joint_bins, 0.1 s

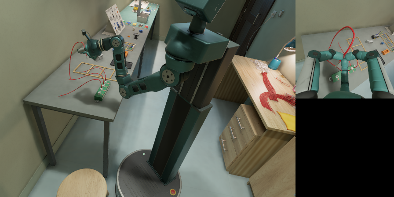R joints 76 40 122 35 -98 110, 268 -528 1122, 13 -80 -59, -99 -7 -12, 4, tips 0 -13 136, 8 5 136, -7 4 136. Torso joints 614. Base. Camera 619 427 1620, -54 -56 -62, -79 58 16

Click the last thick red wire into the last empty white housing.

128 129 128 128 127 129 0 128 128 128 128 128 128 128 128 128 121 128 128 128
